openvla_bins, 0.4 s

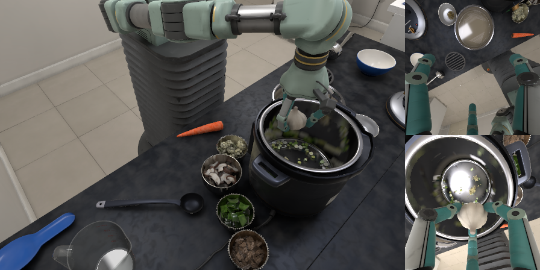R 216 -36 621, 7 69 72, -95 -19 27, 49, tips 0 -31 146, 28 16 146, -30 18 146. L 342 -435 692, 1 66 75, -75 50 -43, 142, tips 0 82 147, 71 -41 147, -71 -41 147. Camera 708, -2 -66 -75

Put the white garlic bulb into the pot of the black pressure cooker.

130 171 177 133 124 131 62 128 128 128 128 128 128 128 128 128 129 128 128 128 128 128 255 128 128 128 128 128 128 128 128 128
